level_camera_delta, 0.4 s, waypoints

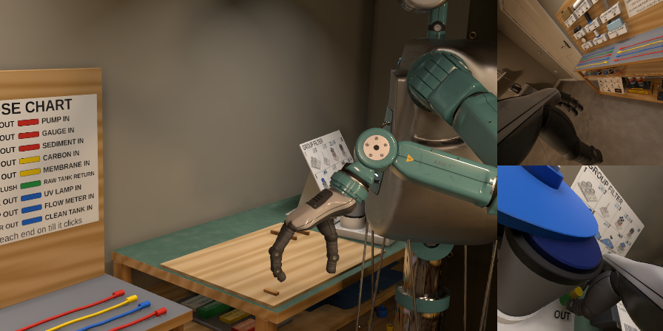R 530 582 2149, -1 100 1, -57 -2 82, 27, tips 15 26 124, 24 68 125, 6 67 125. L 106 381 996, 0 100 0, 94 0 34, 77, tips 15 -1 124, 24 -93 126, 7 -93 126. Base. Camera 658, 1 21 98, 100 -3 0

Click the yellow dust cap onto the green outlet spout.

R500488500500500500501t500499500i500500500m501501501 L500500500500500500499t500500500i500499500m500500500
